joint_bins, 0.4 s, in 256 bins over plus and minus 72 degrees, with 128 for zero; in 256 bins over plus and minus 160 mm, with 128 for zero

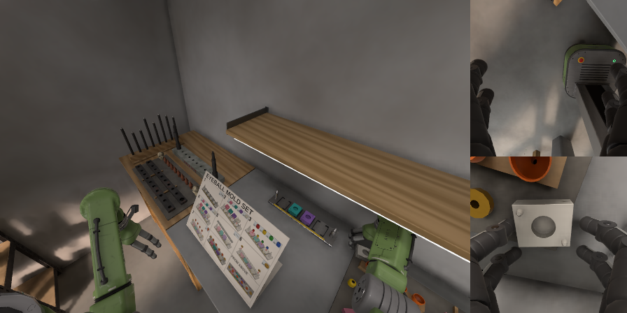R joints 37 14 45 44 134 129 31, 485 -507 31, 0 0 -100, 42 91 0, 67, tips 18 -42 147, 18 41 147, -18 41 147, -18 -41 147. L joints 32 -39 95 62 75 -164 132, 369 379 137, 0 0 -100, 0 -100 0, 126, tips 18 74 147, 18 -74 147, -18 -74 147, -18 74 147. Torso joints 735. Base. Camera 120 5 747, 80 6 -59, 7 -100 0

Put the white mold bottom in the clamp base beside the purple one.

129 121 133 132 126 131 125 135 128 128 128 128 128 128 128 128 128 128 128 128 128 128 128 128 128 128 128 255 128 128 128 128 128 128 128 128 128 128 128 128 128 128 128 128
